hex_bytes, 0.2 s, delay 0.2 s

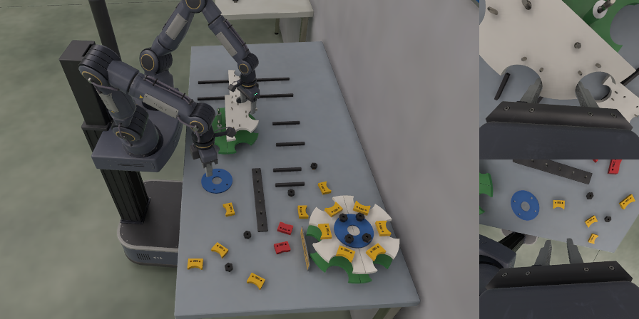R -119 944 819, 0 100 0, 37 0 -93, 30. L 25 1089 1312, 1 100 0, -55 0 84, 66. Base. Camera 2036, -1 74 67, 100 1 0

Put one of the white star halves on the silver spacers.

800800800800800800B9A7F880482E80080080081C800800800
